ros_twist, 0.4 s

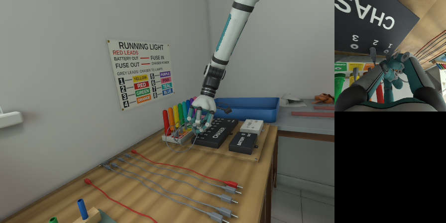R 602 -69 65, 23 39 -89, 43 78 45, 19, tips 0 29 98, 9 -1 142, 11 -8 118, 0 -11 116, -13 -1 145. Base. Camera 308 489 319, 59 -77 -24, -80 -58 -13

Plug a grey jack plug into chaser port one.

twist: {linear: {x: -0.015, y: -0.017, z: -0.006}, angular: {x: 0.00, y: 0.00, z: 0.00}}
gripper: {position: 0.020}
thumb: {thumb_x: 0.000, thumb_y: 0.000, thumb_z: 0.000}
index: {index_x: 0.000, index_y: 0.000, index_z: 0.000}
middle: {middle_x: 0.000, middle_y: 0.000, middle_z: 0.000}
ring: {ring_x: 0.000, ring_y: 0.000, ring_z: 0.000}
little: {little_x: 0.000, little_y: 0.000, little_z: 0.000}
cmd_vel: {linear: {x: 0.000, y: 0.000}, angular: {z: 0.000}}
